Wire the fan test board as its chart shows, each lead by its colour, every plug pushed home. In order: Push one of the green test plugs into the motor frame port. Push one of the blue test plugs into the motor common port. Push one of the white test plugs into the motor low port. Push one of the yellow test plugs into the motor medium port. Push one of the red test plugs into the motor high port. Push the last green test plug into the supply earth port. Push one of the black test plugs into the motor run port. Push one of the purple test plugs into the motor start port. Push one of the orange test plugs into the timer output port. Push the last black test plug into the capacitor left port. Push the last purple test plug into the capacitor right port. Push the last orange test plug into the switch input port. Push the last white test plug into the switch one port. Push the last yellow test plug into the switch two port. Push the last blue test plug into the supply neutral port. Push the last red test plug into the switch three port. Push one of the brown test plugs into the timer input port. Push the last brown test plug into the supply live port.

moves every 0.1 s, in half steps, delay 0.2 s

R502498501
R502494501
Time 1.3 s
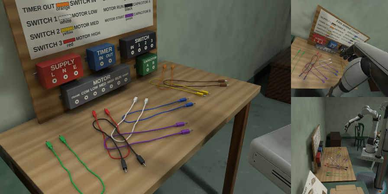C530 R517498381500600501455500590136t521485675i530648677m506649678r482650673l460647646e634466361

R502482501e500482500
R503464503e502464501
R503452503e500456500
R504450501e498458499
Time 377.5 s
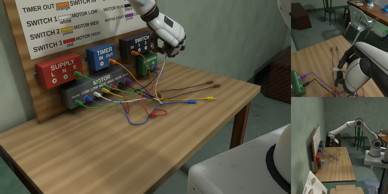C530 R515580483483590540598519500000t521550655i527577656m509564589r485561579l469559572e541472374

R480490533505466510500
R481492531506466508500
R483492526506466508500
R485494520507466509500
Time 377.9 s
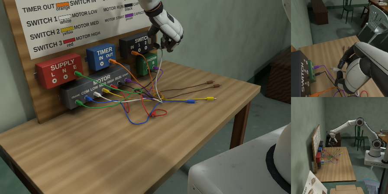C530 R510578490469588537594524523000t521550655i527577656m509564589r485561579l469559572e544470374

R486494516507466509500
R487494513507468509500
R490494509508468507500
R492494506508468507500
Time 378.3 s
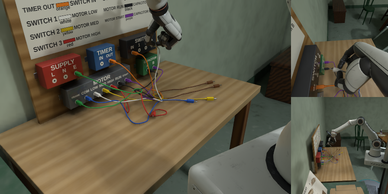C530 R505577494455584530584528547000t521550655i527577656m509564589r485561579l469559572e548468373

R493496502509472505500
R492500504509478505500
R489520509505488504500
R485540514
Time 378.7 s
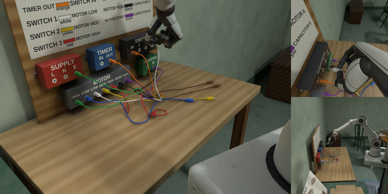C530 R502577495446581523570527566000t521550655i527577656m509564589r485561579l469559572e551466373

R483546511
R489536509502500501500
R494522504
R497514501
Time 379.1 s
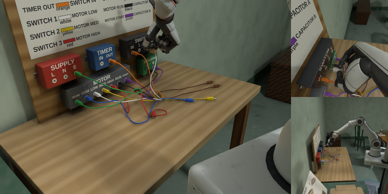C530 R498585498444580522567527569000t521550655i527577656m509564589r485561579l469559572e549471378

R500504500
hold
hold
hold
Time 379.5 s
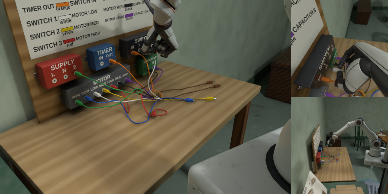C530 R498588499444580523567527569000t521550655i527577656m509564589r485561579l469559572e548472379

hold
R503500499
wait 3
R499494502494502494500
R498490506489504488500
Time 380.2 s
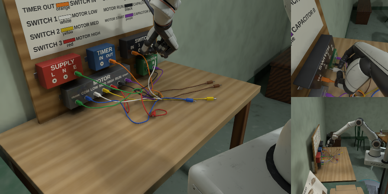C530 R498588499444580523567527569000t521550655i527577656m509564589r485561579l469559572e548473379

R494490506487504487500
R494492506489504488500
R492494506493502491500
R491496507
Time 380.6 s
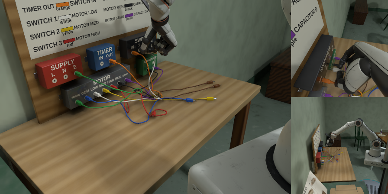C530 R497587500451585518571526565000t521550655i527577656m509564589r485561579l469559572e546476381

R494496506
R494498504
R497500503
R499500502
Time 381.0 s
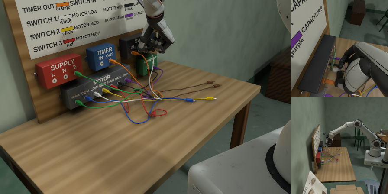C530 R496586501454587516572526564000t521550655i527577656m509564589r485561579l469559572e544478382

R499500502
R499502502
R499504502
R499502502
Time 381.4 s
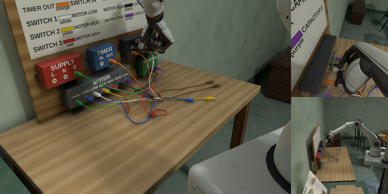C530 R496587502454587516572526564000t520551655i527577656m509564589r485561579l469559572e544478383

R499500502
hold
R498496499
R497496501
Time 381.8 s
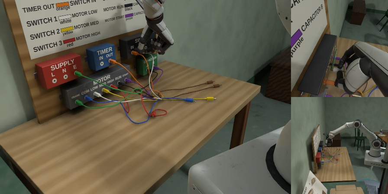C530 R495588502454587517572526564000t520551655i527577656m509564589r485561579l469559572e544479383

R497496501
hold
hold
R497496501
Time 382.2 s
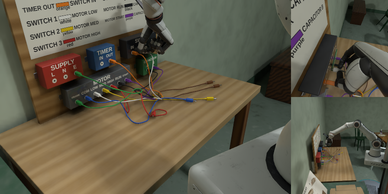C530 R495588502454587517572526564000t520551655i527577656m509564589r485561579l469559572e544479383

hold
R495498502
R495498502t508523488i503481488
hold
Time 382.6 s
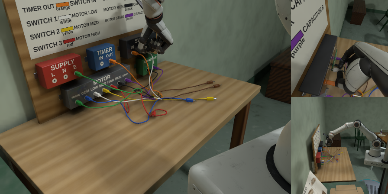C530 R495588503454587517572526564000t520551655i527577656m509564589r485561579l469559572e544479384

hold
R498498499
hold
R498498499
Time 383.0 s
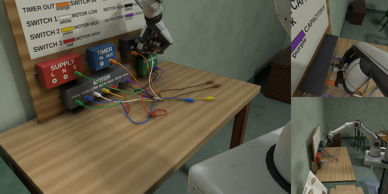C530 R494588503454587517572526564000t520551655i527577656m509564589r485561579l469559572e543480384

R496498499
R492496499
R488496498
R486494497
